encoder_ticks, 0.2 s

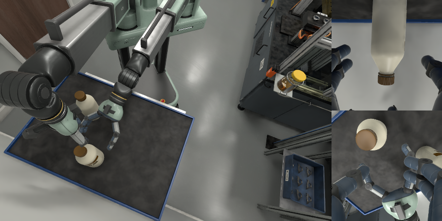R joints 29 110 270 0 -109 135, 618 -491 1189, 1 0 -100, -96 -27 -1, 50, tips 0 -34 145, 12 33 146, -12 33 146. L joints -46 89 215 15 -26 -107, 621 -466 1090, 54 -72 -43, 80 60 0, 104, tips 0 61 146, 12 -60 147, -12 -60 147. Torso joints 693. Camera 840 -351 1705, -34 24 -91, 40 91 10
2383,3294,270,2051,804,3586,50,0,-34,145,12,33,146,-12,33,146,1523,3065,215,2221,1753,834,104,0,61,146,12,-60,147,-12,-60,147,693

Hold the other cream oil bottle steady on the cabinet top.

2374,3304,271,2054,790,3588,51,0,-34,145,12,33,146,-12,33,146,1544,3041,212,2436,1792,609,104,0,61,146,12,-61,146,-12,-60,147,693
